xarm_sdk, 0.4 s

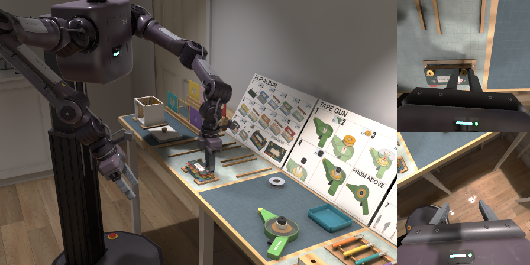R 372 -433 145, 47 17 -87, 35 -94 0, 71. L 490 -44 50, 0 0 -100, 62 -78 0, 23. Camera 899 -1435 771, -29 88 -38, 95 31 0
right.set_servo_cartesian([371.8, -433.1, 144.8, -179.9, -29.8, 20.3])
right.set_gripper_position(550)
left.set_servo_cartesian([490.4, -43.8, 49.8, 180.0, 0.2, 38.4])
left.set_gripper_position(180)

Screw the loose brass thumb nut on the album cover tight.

right.set_servo_cartesian([371.8, -433.0, 144.8, -179.9, -29.8, 20.3])
left.set_servo_cartesian([490.0, -43.1, 48.8, 180.0, -0.1, 92.1])
